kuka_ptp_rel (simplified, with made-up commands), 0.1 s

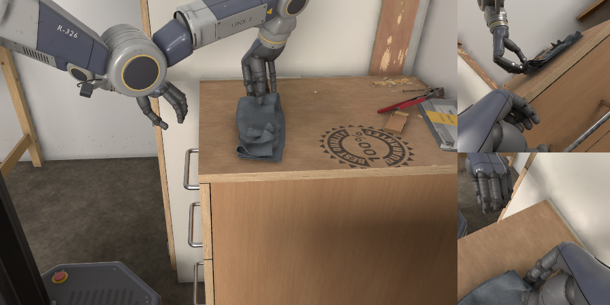R joints -33 61 12 41 14 -98 -81, 521 110 217, 7 -20 -98, -33 92 -21, 3, tips 16 34 125, 24 51 126, 6 51 127, -13 48 122, -28 48 109. L joints -19 -50 5 120 -22 -5 27, 323 164 139, 47 -9 -88, -86 17 -48, 30, tips 15 -24 124, 21 -70 125, 4 -69 125, -13 -70 122, -27 -72 109. Torso joints 569. Base. Camera 411 -671 561, 5 85 -53, 100 -6 0

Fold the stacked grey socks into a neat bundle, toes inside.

R: PTP_REL {A1 -0.24, A2 -1.14, A3 3.97, A4 3.68, A5 0.06, A6 -1.57, A7 0.48}
R: GRIP(0.0)
L: GRIP(30.6)
